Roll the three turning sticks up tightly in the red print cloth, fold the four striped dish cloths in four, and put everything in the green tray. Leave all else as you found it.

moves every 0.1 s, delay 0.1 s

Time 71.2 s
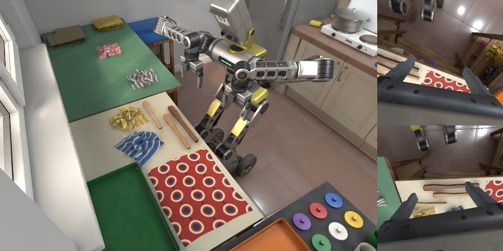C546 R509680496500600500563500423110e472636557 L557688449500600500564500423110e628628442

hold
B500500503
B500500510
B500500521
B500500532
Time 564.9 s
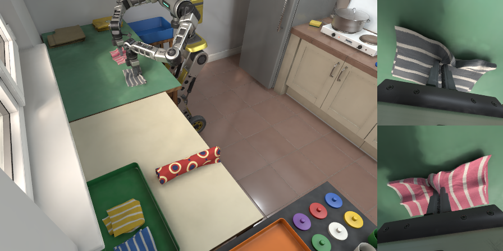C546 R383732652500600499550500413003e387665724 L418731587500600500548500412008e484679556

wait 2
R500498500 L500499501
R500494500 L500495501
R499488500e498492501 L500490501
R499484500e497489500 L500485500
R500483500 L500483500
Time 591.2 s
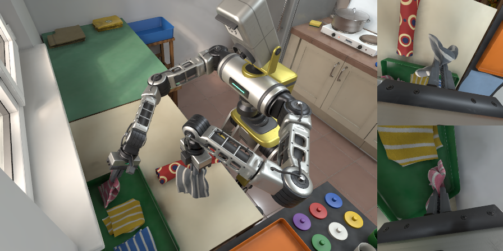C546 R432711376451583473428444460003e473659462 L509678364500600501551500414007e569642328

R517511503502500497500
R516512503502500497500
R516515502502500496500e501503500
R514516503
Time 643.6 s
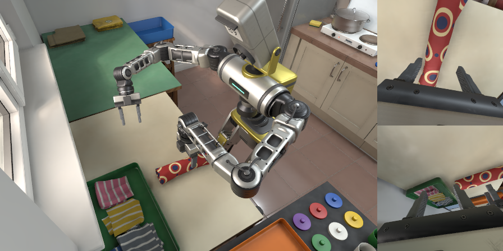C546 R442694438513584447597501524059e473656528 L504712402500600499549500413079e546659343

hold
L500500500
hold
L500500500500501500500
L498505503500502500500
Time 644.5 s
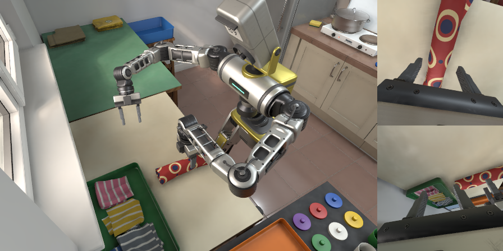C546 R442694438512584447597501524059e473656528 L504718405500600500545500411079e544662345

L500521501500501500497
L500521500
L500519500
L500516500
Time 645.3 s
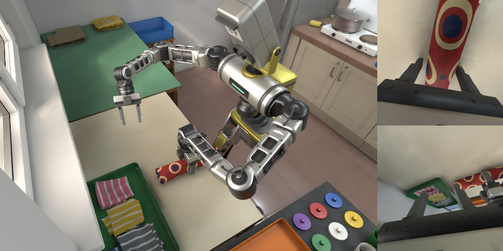C546 R442694438513584447597501524059e473656528 L503730406500600500544500410076e545668347

hold
L500500500500500500497
hold
L500500500500500500497
hold
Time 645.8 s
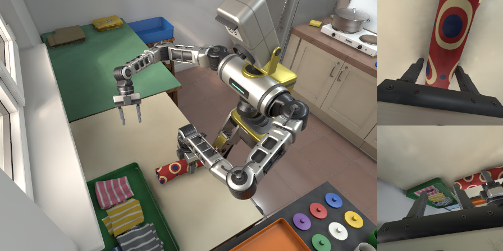C546 R442694438513584447597501524059e473656528 L503730406500600500544500410070e545668347

L500500500500500500497
hold
L500500500500500500497
hold
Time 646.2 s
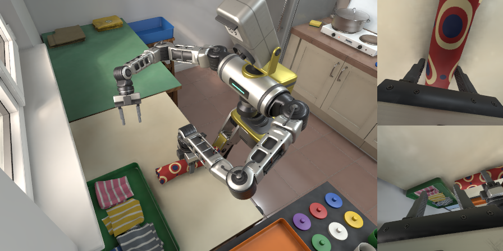C546 R442694438513584447597501524059e473656528 L503730406500600500544500410064e545668347

L500500500500500500497
hold
L500500500500500500497
hold
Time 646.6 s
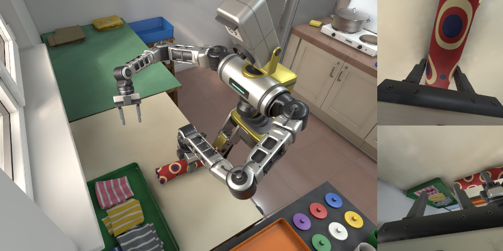C546 R442694438512584447597501524059e473656528 L503730406500600500544500410058e545668347

L500500500500500500497
hold
L500500500500500500497
hold
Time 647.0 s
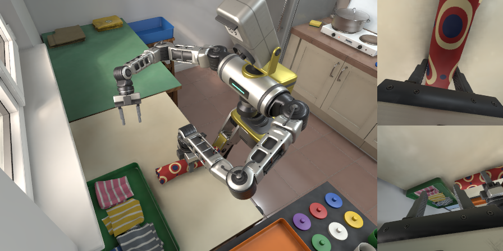C546 R442694438512584447597501524059e473656528 L503730406500600500544500410052e545668347

L500500500500500500497
hold
L500500500500500500497
hold
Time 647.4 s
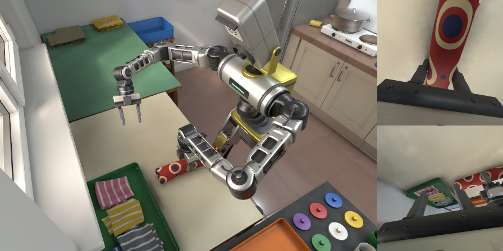C546 R442694438512584447597501524059e473656528 L503730406500600500544500410046e545668347

L500500500500500500497
hold
L500500500500500500497
hold
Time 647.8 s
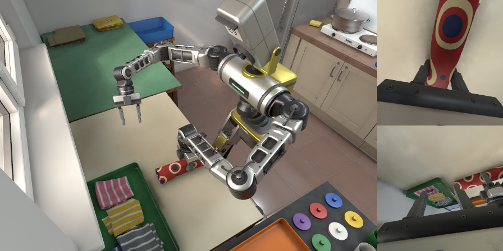C546 R442694438513584447597501524059e473656528 L503730406500600500544500410040e545668347

L500500500500500500497
hold
L500500500500500500497
hold
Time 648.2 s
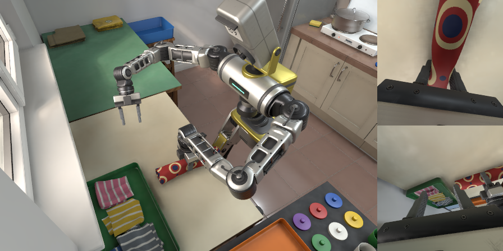C546 R442694438512584447597501524059e473656528 L503730406500600500544500410034e545668347

L500500500500500500497
hold
L500500500500500500497
hold
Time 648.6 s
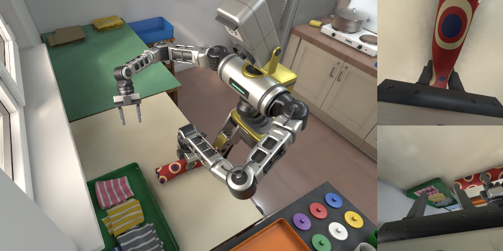C546 R442694438513584447597501524059e473656528 L503730406500600500544500410030e545668347

L500500500500500500497
hold
L500501500500500500497
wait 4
L500499500
L500497500
L499494500
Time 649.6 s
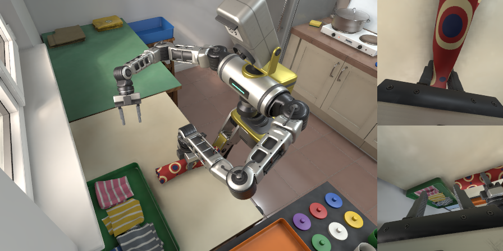C546 R442694438513584447597501524059e473656528 L504729406500600500544500410029e545668347

L499491500
L499489499500499500500e499491498
L499488498500497500500
L497486497500497500500
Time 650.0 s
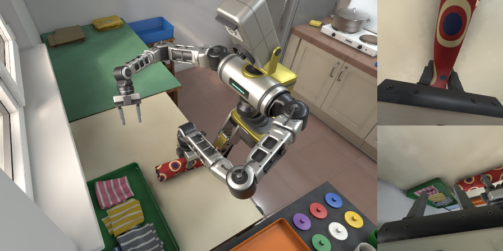C546 R442694438512584447597501524059e473655528 L503726405500600500545500411029e545665346

L496486496500496500500
L496488496500496500500
L497491497500496500500
hold
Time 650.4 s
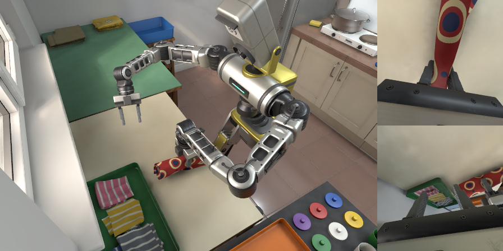C546 R442694438513584447597501524059e473655528 L502721404500600500550500414029e544663346

hold
L500499500
hold
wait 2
L500500500500500500490
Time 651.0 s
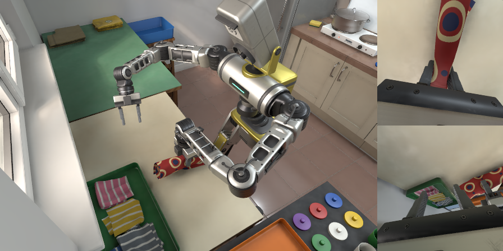C546 R442694438513584447597501524059e473655528 L501720404500600500551500414029e544663346

L500500500500500500490
L500500500500500500490
L500499500500500500490
L500499500500500500490
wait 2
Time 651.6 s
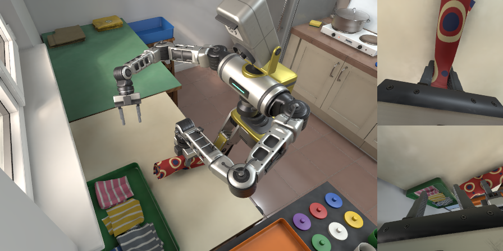C546 R442694438513584447597501524059e473655528 L501720404500600500551500414027e544663346

hold
L501499500501500498500
L501499501503500496500
L501499501503500495500
L501498501503500496500
L501498501503500496500
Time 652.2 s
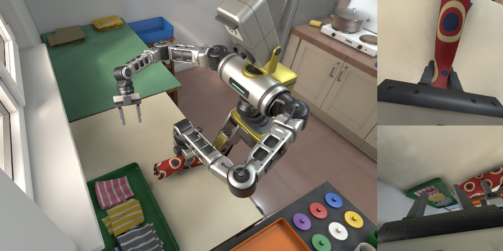C546 R442694438513584447597501524059e473655528 L502720404506600503551500414027e544663346

L501498500503500495500
L501498501503500495500
L501498501503500495500
L502498501503500495500
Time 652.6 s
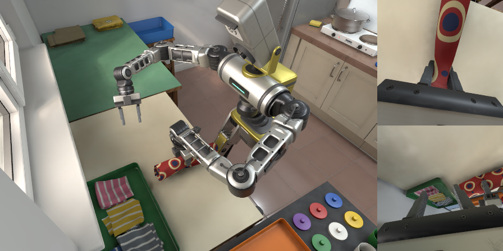C546 R442694438513584447597501524059e473655528 L502719404513599508551500414027e544664346

L501498500503500496500
hold
L500500500501500499500
hold
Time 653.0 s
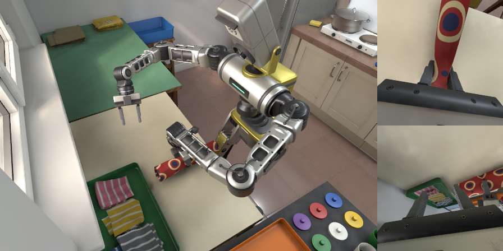C546 R442694438513584447597501524059e473655528 L503719404517598511551500414027e544664347

hold
hold
hold
L499498499500494500500
L498497498500488500500
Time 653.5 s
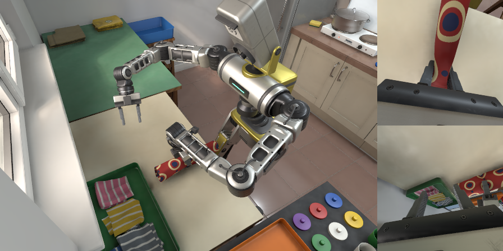C546 R442694438513584447597501524059e473655528 L502719404517598512554500416027e544664347

L497496495500485500500
L496495493500485500500
L495494492500486500500
L494494492500486500500
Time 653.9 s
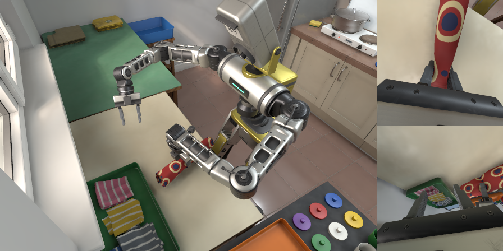C546 R442694438513584447597501524059e473655528 L501717402514598515571501429027e546664344

L494495491500486500500
L494497491500486501500
L494498492499486502500e505495494
L494498492499486502500
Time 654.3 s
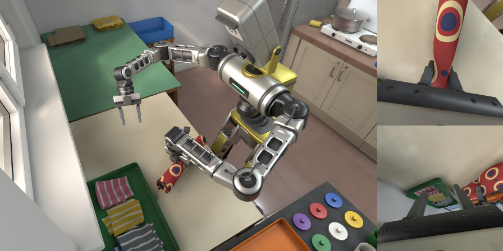C546 R442694438513584447597501524059e473655528 L498716398510598517584501446027e548663342

L493498492499486502500
L492498491500486503500
L492498491500486503500
L492499491499486503500
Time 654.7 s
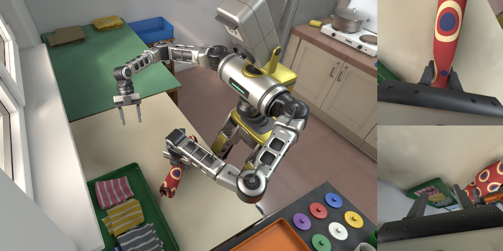C546 R442694438513584447597501524059e473655528 L495715394502598518593504464027e551663340

L492499492499486503500
L492499491499486503500
L492499491499486504500
L491499491499487506500
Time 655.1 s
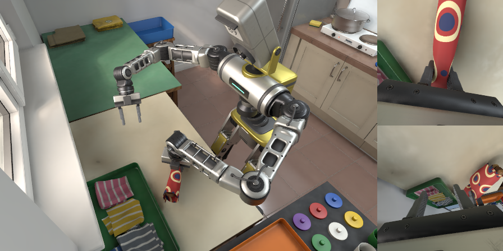C546 R442694438513584447597501524059e473655528 L491715390494599516598508484027e553663339

L491498491499488507500
L491498491499488507500
L490499491499488507500
L490499491499488507500
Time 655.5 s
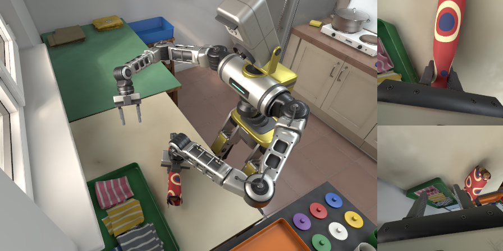C546 R442694438513584447597501524059e473655528 L487715387481598512598518502027e555664337

L490499490499487507500
L490499491499487507500
L490499492499488508500
L490499491500489508500e505500497
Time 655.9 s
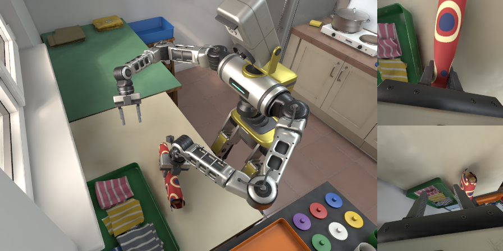C546 R442694438513584447597501524059e473655528 L483715383469595506594529520027e557665336

L489499490500490509500
L487499490499490509500
L488500491499491509500
L488500491500491509500
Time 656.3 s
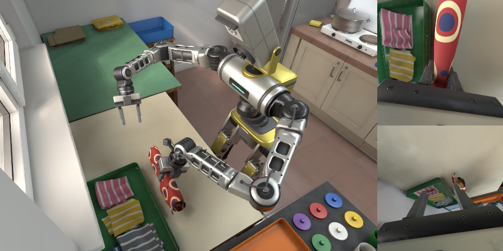C546 R442694438513584447597501524059e473655528 L478715379457590500585541532027e559666335

L492500493500491509500
L494499496500491509500
L497499498500494506500
hold
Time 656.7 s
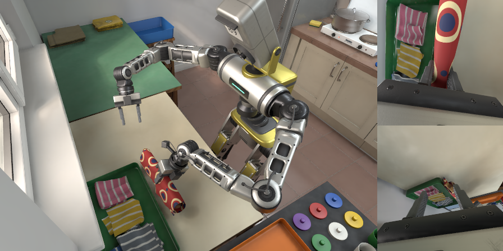C546 R442694438513584447597501524059e473655528 L475715377447585495576550542027e561669335

hold
hold
hold
hold
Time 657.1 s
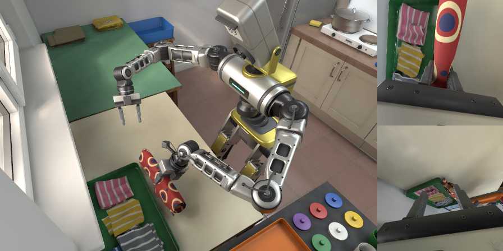C546 R442694438513584447597501524059e473655528 L475715377447585495576550542027e561669335

hold
hold
hold
hold
